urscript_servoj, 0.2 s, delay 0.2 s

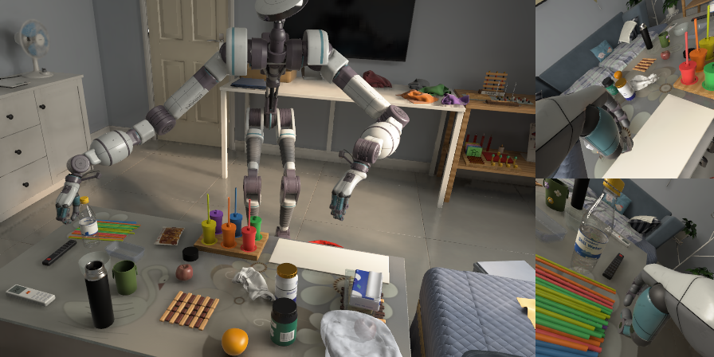R joints 37 46 24 48 65 -44 -41, 554 -901 41, 5 -3 -100, 95 -30 5, 0, tips 24 45 134, 27 72 136, 9 54 93. L joints 75 45 -51 92 62 -55 -6, 799 209 220, 0 0 -100, -77 64 0, 21, tips 21 -37 153, 30 -79 155, 6 -79 155. Torso joints 347. Camera 2145 -167 967, -91 7 -41, 6 100 3
servoj([0.6416, 0.7954, 0.4167, 0.8294, 1.1326, -0.7595, -0.7179]) # right
rq_move(255) # right
set_thumb([0.024, 0.045, 0.134]) # right
set_index([0.027, 0.072, 0.136]) # right
set_middle([0.009, 0.054, 0.093]) # right
servoj([1.3069, 0.7821, -0.8912, 1.6003, 1.0834, -0.9525, -0.1096]) # left
rq_move(209) # left
set_thumb([0.021, -0.037, 0.153]) # left
set_index([0.030, -0.079, 0.155]) # left
set_middle([0.006, -0.079, 0.155]) # left
set_torso([0.347])

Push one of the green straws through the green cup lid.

servoj([0.6148, 0.7706, 0.5267, 0.8242, 1.1660, -0.8127, -0.8549]) # right
set_middle([0.009, 0.054, 0.092]) # right
rq_move(208) # left
